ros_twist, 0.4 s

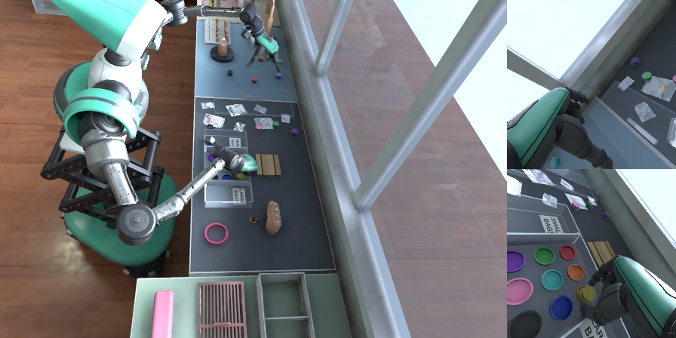R 500 -138 791, 0 0 -100, 72 70 0, 20, tips 15 23 124, 15 71 125, 6 45 63, -10 43 56, -22 42 51. L 577 346 927, 0 1 -100, -97 25 0, 72, tips 15 12 123, 15 -105 124, 6 -43 76, -10 -40 68, -22 -38 65. Base. Camera 401 -926 1827, 11 62 -78, 99 0 14

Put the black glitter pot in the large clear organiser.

right_twist: {linear: {x: 0.001, y: 0.000, z: 0.019}, angular: {x: 0.00, y: 0.00, z: 0.00}}
right_gripper: {position: 0.020}
right_thumb: {thumb_x: 0.000, thumb_y: -0.003, thumb_z: 0.000}
right_index: {index_x: 0.000, index_y: 0.000, index_z: 0.000}
right_middle: {middle_x: 0.000, middle_y: -0.003, middle_z: 0.022}
right_ring: {ring_x: 0.001, ring_y: -0.004, ring_z: 0.016}
right_little: {little_x: 0.001, little_y: -0.006, little_z: 0.016}
left_twist: {linear: {x: -0.006, y: 0.006, z: -0.003}, angular: {x: 0.00, y: 0.00, z: -0.08}}
left_gripper: {position: 0.063}
left_thumb: {thumb_x: 0.000, thumb_y: -0.017, thumb_z: 0.004}
left_index: {index_x: -0.001, index_y: 0.033, index_z: 0.004}
left_middle: {middle_x: 0.000, middle_y: 0.000, middle_z: 0.000}
left_ring: {ring_x: 0.000, ring_y: -0.003, ring_z: -0.001}
left_little: {little_x: 0.000, little_y: -0.003, little_z: -0.006}
cmd_vel: {linear: {x: 0.000, y: 0.000}, angular: {z: 0.000}}
